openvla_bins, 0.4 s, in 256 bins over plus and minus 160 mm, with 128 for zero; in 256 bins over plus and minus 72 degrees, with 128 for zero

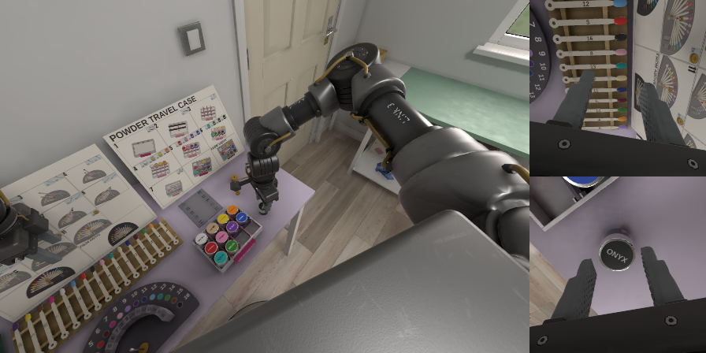R -5 90 712, 0 62 79, -50 -68 53, 46. L -506 173 491, 0 62 78, -54 -66 52, 46. Base. Camera 674, 0 -62 -78

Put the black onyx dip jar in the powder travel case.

128 139 141 128 128 128 107 128 128 128 128 128 128 107 128 128 128
